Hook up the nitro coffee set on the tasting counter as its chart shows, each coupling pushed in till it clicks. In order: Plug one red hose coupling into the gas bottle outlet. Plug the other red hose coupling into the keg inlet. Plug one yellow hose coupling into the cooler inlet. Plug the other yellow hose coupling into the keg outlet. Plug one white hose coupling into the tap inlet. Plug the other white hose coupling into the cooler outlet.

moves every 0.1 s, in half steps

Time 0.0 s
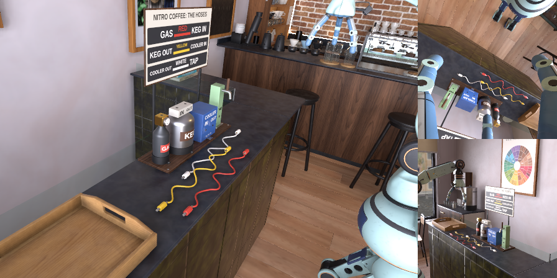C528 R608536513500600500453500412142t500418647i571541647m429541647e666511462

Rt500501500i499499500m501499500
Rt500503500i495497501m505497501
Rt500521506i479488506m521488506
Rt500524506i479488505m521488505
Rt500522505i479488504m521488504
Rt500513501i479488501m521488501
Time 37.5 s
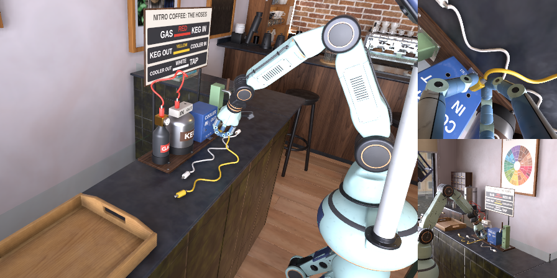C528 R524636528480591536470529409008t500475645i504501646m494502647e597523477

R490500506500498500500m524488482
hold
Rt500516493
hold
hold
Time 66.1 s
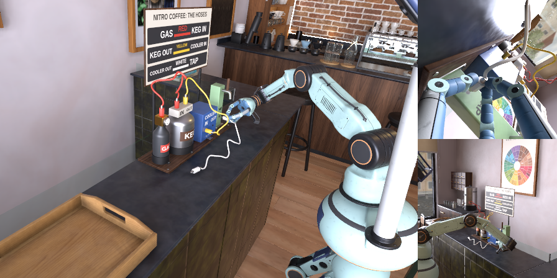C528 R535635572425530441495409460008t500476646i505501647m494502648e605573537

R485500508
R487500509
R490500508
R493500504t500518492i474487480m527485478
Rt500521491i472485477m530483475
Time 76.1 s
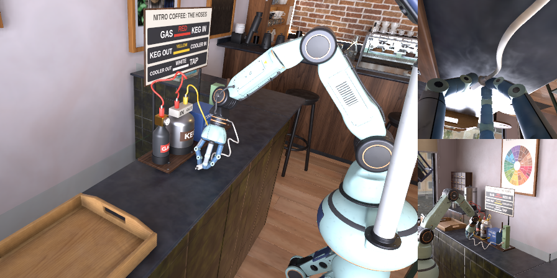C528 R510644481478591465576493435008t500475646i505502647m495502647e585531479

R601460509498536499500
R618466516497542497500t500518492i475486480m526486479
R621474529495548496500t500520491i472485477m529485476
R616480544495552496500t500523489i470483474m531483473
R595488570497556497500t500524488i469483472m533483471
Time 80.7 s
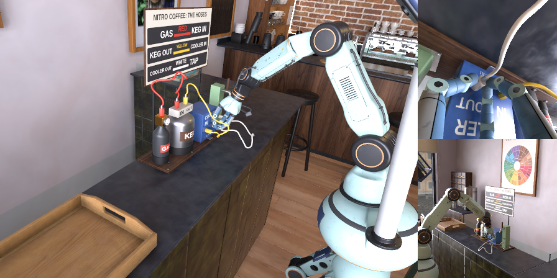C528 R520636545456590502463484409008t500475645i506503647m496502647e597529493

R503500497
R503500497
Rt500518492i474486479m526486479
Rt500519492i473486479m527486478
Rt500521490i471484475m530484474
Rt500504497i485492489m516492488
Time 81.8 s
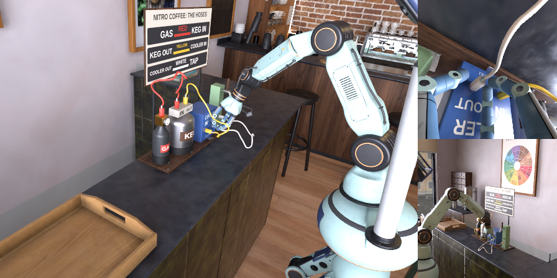C528 R521636545456590502463484408023t500461645i508505647m491505647e598529493

Rt500506502
hold
hold
hold
R505488497t500507500i513507500m488507500
R511472497t500496500i525514500m476514500
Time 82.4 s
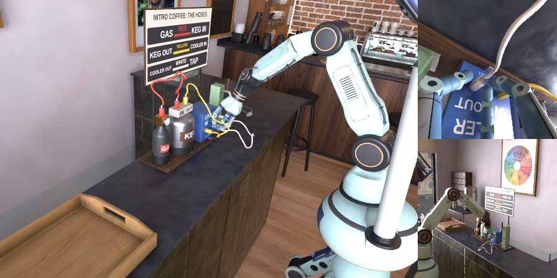C528 R521635544456590502463484408022t500467647i510506647m489506647e598528492

R524450494t500495500
R533432492
R541420488
R544416485
R542418482
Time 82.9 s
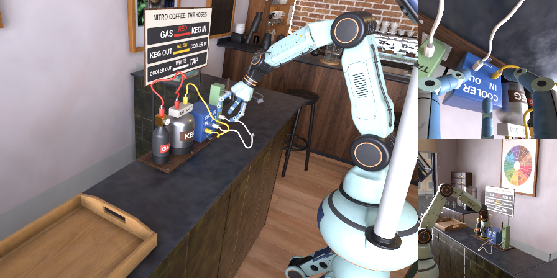C528 R531616542455589503463484408059t500462647i533519647m468519647e610519483

R542420482
R543420481
R541424478
R534436480
R527448485
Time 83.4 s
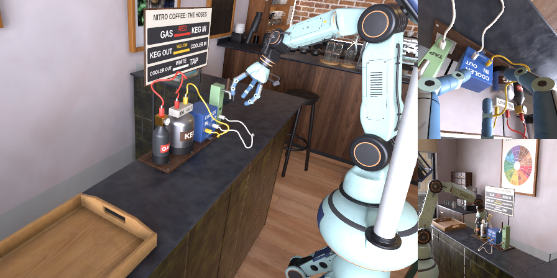C528 R542595536455589503463484408060t500462647i533519647m467519647e622513471

R517466490
R510480494
R504490499
hold
hold
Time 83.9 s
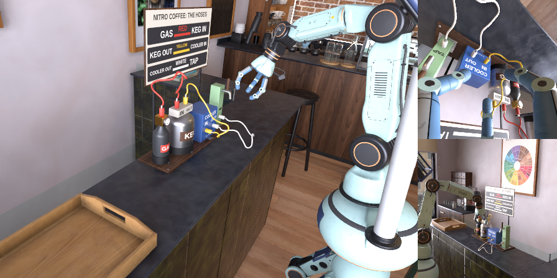C528 R545590534455589502463484408060t500462647i533519647m467519647e624512467

hold
hold
hold
hold
hold
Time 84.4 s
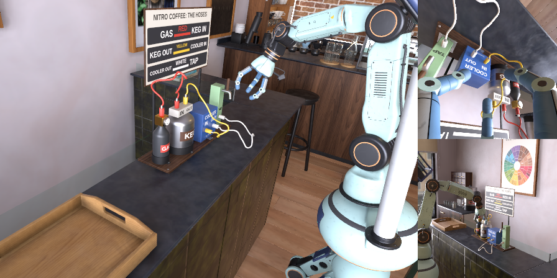C528 R545590535455590502463484408060t500462647i533519647m467519647e624512468

hold
hold
hold
hold
hold
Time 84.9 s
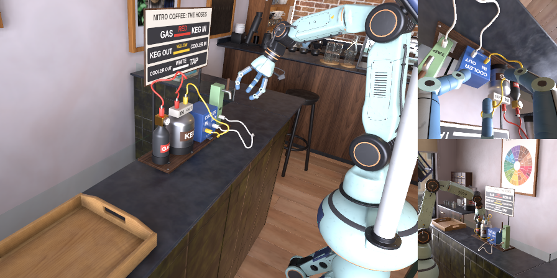C528 R545590535455590502463484408060t500462647i533519647m467519647e624512468

done
